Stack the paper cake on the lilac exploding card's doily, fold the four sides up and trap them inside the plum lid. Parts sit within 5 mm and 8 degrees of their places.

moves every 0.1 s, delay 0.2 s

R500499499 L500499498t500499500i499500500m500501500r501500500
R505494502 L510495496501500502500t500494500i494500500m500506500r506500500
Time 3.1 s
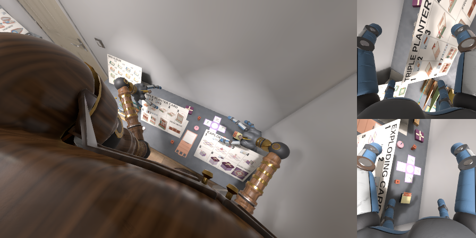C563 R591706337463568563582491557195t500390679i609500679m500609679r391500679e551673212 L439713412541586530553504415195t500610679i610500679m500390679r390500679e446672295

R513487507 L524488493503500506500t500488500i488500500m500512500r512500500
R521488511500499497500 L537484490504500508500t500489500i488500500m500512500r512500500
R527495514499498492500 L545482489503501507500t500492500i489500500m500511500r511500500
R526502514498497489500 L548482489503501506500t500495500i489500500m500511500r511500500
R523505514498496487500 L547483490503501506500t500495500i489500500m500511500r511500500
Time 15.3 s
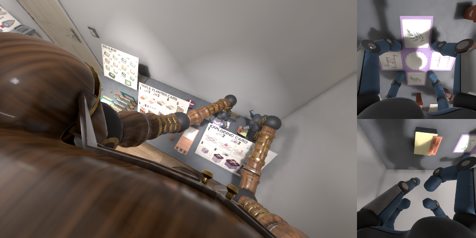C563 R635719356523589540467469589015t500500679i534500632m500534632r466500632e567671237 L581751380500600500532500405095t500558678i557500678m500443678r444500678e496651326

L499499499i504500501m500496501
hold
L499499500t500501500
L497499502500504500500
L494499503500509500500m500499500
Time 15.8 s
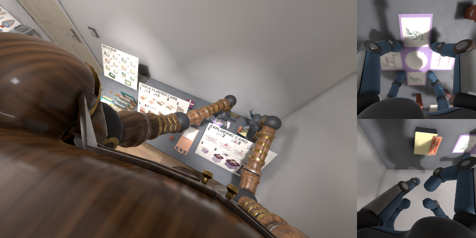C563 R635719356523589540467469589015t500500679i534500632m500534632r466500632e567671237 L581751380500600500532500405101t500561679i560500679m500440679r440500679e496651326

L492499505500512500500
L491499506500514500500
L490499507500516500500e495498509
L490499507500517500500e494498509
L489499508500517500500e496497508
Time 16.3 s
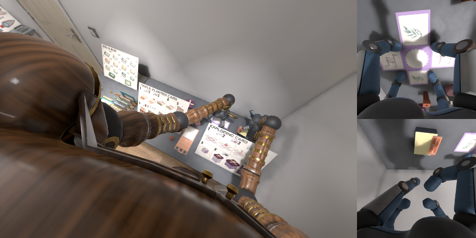C563 R635719356523589540467469589015t500500679i534500632m500534632r466500632e567671237 L578751383500600500511500401101t500561679i560500679m500440679r440500679e493652328

L490499507500517500500
L491499506500516500500
L491499506500515500500
L492499505500513500500
L493498504500510500500
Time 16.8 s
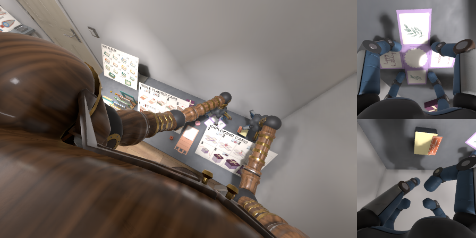C563 R635719356523589540467469589015t500500679i534500632m500534632r466500632e567671237 L573751387500600500479500402101t500561679i561500679m500440679r440500679e490652330

L497489501500505500500
L499482499
L499487498500500500500
hold
hold
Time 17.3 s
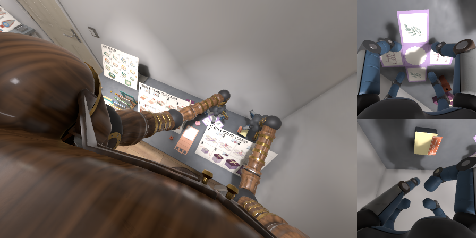C563 R635719356523589540467469589015t500500679i534500632m500534632r466500632e567671237 L572747388500600500467500406101t500561679i561500679m500440679r440500679e487653330

L500499500
L499497500
L497488498
L493480497
L485478494503503497500
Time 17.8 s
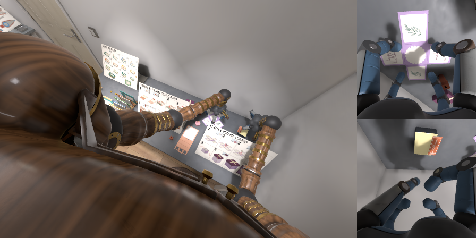C563 R635719356523589540467469589015t500500679i534500632m500534632r466500632e567671237 L571745388500600500467500406101t500561679i561500679m500440679r440500679e486654329

L476480491506506494500t500497500i497500500m500503500r503500500
L471485490509507492500t500492500i492500500m500508500r508500500
L471489491510508492500t500488500i488500500m500512500r512500500
L470492493510510493500t500488500i488500500m500512500r512500500
L469492495510511495500t500496500i497500500m500503500r503500500
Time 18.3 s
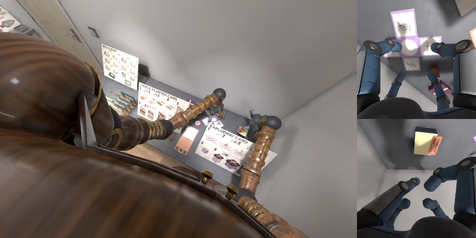C563 R635719355523589540467469589015t500500679i534500632m500534632r466500632e567671237 L562735385511599510460514410091t500555679i556500679m500444679r445500679e468666313

L467493493507513499500t500493498i490500497m500510497r510500497
L467493489503514503500t500498500i498500500m500502500r502500500
L472493484498513507500t500497501i497500501m500504501r503500501
L477495480494511510500t500497499i495500499m500505499r504500499
L483499481492510511500t500486495i480500493m500519493r519500493
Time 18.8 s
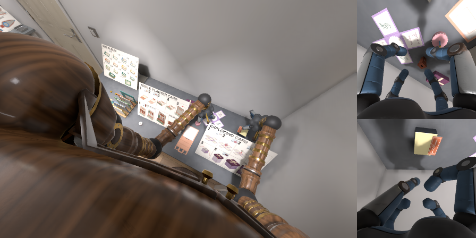C563 R635719356523589540467469589015t500500679i534500632m500534632r466500632e568671238 L545731381518597517440525424069t500544678i545500678m500455678r456500678e459672295

L488503485492509510500t500498500i498500500m500502500r502500500
L494503491495505507500t500495499i494500498m500506498r506500498
Lt500507503i510500504m500491504r491500504
R499499499 L499499498
hold
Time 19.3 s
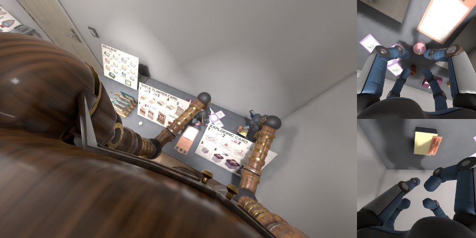C563 R635719356523589540467469589015t500500679i534500632m500534632r466500632e567671238 L538731373505600505427507432051t500536677i535500676m500465676r465500676e460671297

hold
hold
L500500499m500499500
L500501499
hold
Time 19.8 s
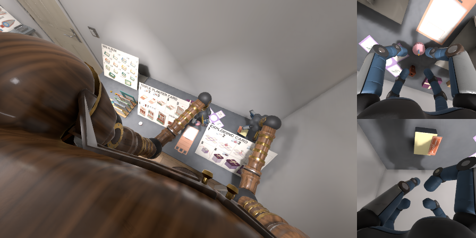C563 R635719356523589540467469589015t500500679i534500632m500534632r466500632e568671238 L538731373504600505427506432065t500542679i543500679m500458679r458500679e460671297

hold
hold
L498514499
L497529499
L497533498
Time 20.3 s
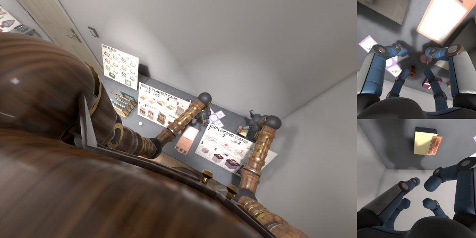C563 R635719356523589540467469589015t500500679i534500632m500534632r466500632e568671238 L538734373504600505427506432065t500542679i543500679m500457679r458500679e460671297

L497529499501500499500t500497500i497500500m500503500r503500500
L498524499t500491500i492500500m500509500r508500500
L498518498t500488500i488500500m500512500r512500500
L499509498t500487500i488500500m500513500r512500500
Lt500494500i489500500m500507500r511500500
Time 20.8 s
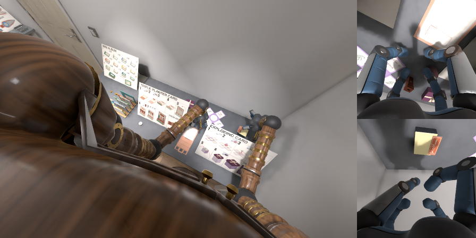C563 R635719356523589540467469589015t500500679i534500632m500534632r466500632e568671238 L537749373505600505427507432050t500534679i536500679m500465679r465500679e460672296

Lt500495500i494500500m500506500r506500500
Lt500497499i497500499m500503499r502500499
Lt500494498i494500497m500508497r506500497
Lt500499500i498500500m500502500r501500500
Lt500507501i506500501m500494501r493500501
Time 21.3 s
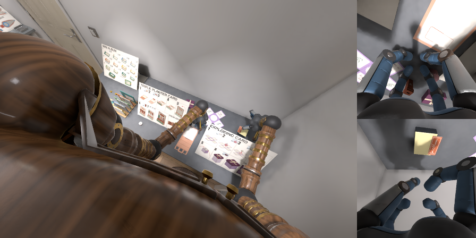C563 R635719356523589540467469589015t500500679i534500632m500534632r466500632e568671238 L537750373505600505427507432029t500524678i525500678m500475678r475500678e460672295

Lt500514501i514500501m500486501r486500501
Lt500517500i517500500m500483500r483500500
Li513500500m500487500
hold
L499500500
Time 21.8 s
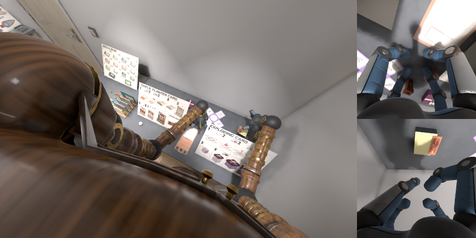C563 R635719356523589540467469589015t500500679i534500632m500534632r466500632e568671238 L537750373505600505427507432061t500541679i540500679m500460679r460500678e460672295

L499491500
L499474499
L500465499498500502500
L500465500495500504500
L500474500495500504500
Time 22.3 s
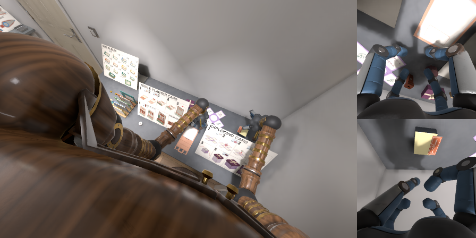C563 R635719356523589540467469589015t500500679i534500632m500534632r466500632e568671238 L537741373504600504427506431065t500543679i543500679m500457679r458500678e460672296

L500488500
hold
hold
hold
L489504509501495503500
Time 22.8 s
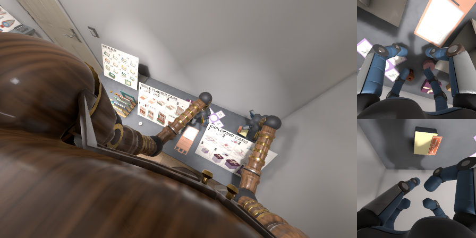C563 R635719356523589540467469589015t500500679i534500632m500534632r466500632e567671238 L537734372500600500427500431066t500542679i543500679m500457679r458500678e461671300

L480511518501490506500
L479516523500490506500
L481518524498493506500e502493526
L487518521498496504500
L492519517499498502500t500497500i497500500m500503500r502500500
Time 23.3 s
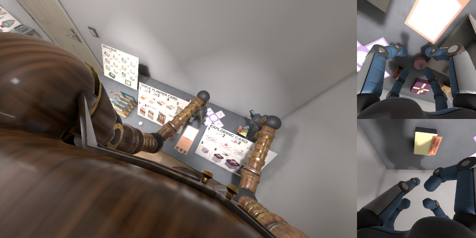C563 R635719356523589540467469589015t500500679i534500632m500534632r466500632e568671238 L528741382491600499437493422066t500542679i543500679m500457679r458500678e462669308

L495518511t500492500i492500500m500508500r507500500
L497514507t500488500i488500500m500512500r511500500
L499508502t500488500i488500500m500512500r511500500
Lt500493500i489500500m500511500r512500500
Lt500495500i494500500m500506500r505500500
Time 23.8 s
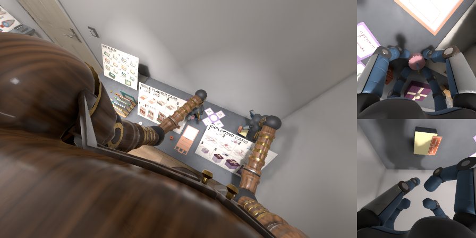C563 R635719356523589540467469589015t500500679i534500632m500534632r466500632e567671237 L526750388489599497439491421043t500530679i532500679m500468679r467500679e463667313

Lt500498499i498500499m500503498r502500499
L500498499t500495497i494500496m500507496r506500496
L501490499t500492496i490500495m500512494r511500495
L503479499t500493497i492500496m499509496r509500496
L508472500i493500497
